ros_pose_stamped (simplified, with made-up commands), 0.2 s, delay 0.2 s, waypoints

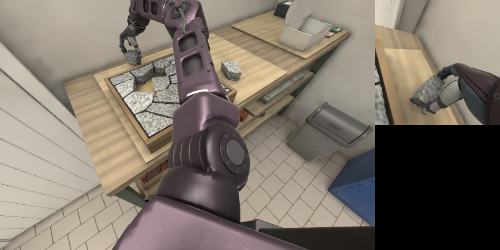R 498 -600 94, 0 0 -100, 100 -9 0, 66, tips 13 -1 106, 20 77 105, 5 79 105, -8 34 50, -18 33 45. Base. Head -72 54. Camera 73 -74 425, 18 -56 -81, -95 -30 0
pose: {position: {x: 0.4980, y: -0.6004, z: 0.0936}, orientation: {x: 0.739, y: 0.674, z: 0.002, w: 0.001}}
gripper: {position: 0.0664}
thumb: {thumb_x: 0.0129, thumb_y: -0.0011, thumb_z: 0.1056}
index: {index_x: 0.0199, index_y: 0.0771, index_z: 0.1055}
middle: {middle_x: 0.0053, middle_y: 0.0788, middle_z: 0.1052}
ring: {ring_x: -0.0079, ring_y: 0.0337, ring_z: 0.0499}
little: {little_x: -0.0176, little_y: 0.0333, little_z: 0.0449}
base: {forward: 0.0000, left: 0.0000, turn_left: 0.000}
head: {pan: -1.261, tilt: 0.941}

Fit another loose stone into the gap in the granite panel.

pose: {position: {x: 0.4960, y: -0.5997, z: 0.1339}, orientation: {x: 0.739, y: 0.674, z: 0.002, w: -0.002}}
gripper: {position: 0.0522}
thumb: {thumb_x: 0.0127, thumb_y: 0.0183, thumb_z: 0.1065}
index: {index_x: 0.0194, index_y: 0.0664, index_z: 0.1057}
middle: {middle_x: 0.0050, middle_y: 0.0679, middle_z: 0.1041}
ring: {ring_x: -0.0079, ring_y: 0.0337, ring_z: 0.0485}
little: {little_x: -0.0177, little_y: 0.0343, little_z: 0.0434}
base: {forward: -0.0001, left: -0.0002, turn_left: 0.000}
head: {pan: -1.251, tilt: 0.940}
